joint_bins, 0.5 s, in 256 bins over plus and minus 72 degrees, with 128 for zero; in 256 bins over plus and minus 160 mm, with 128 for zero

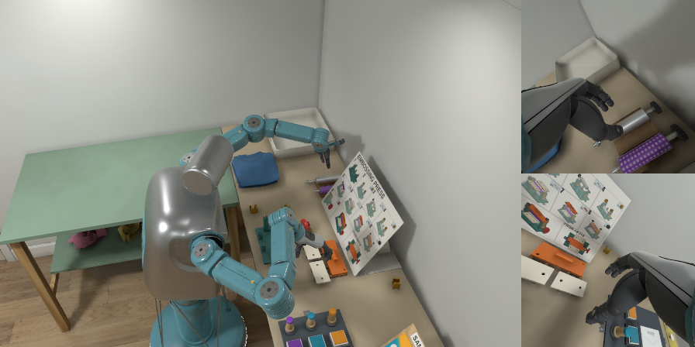R joints 130 60 -95 137 74 -94 93, 465 -236 172, 0 2 -100, 95 -30 0, 84, tips 15 -4 125, 24 93 126, 6 98 125. L joints 120 26 -110 59 78 -89 125, 705 301 122, 23 -16 -96, -4 -99 16, 41, tips 15 -19 124, 24 -75 125, 6 -75 125. Torso joints 174. Base. Camera 107 -1194 1423, 14 75 -65, 98 -22 -3

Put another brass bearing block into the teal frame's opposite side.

114 127 121 95 113 156 107 111 128 143 128 128 113 128 128 113 128 127 128 128 127 128 129 128 109 128 128 128 128 128 128 128 128 128 131 128 128 128
